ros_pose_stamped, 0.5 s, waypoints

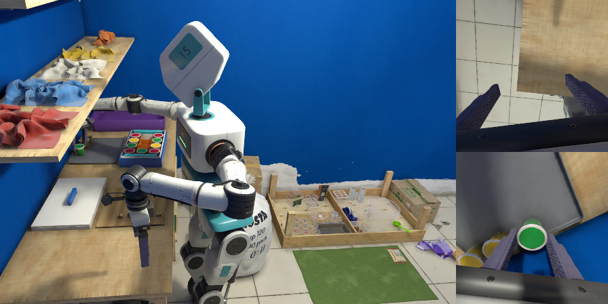R 563 -644 58, 12 -17 -98, 82 58 0, 57. L 380 350 162, 0 0 -100, 0 -100 0, 128. Base. Camera 462 1201 956, -35 -81 -47, -93 37 5
right_pose: {position: {x: 0.5631, y: -0.6438, z: 0.0585}, orientation: {x: 0.456, y: 0.884, z: -0.050, w: 0.094}}
right_gripper: {position: 0.0567}
left_pose: {position: {x: 0.3797, y: 0.3496, z: 0.1618}, orientation: {x: 1.000, y: 0.000, z: 0.000, w: 0.000}}
left_gripper: {position: 0.1280}
base: {forward: 0.0000, left: 0.0000, turn_left: 0.000}

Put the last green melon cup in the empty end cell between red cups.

right_pose: {position: {x: 0.5630, y: -0.6438, z: 0.0710}, orientation: {x: 0.456, y: 0.884, z: -0.049, w: 0.094}}
right_gripper: {position: 0.0538}
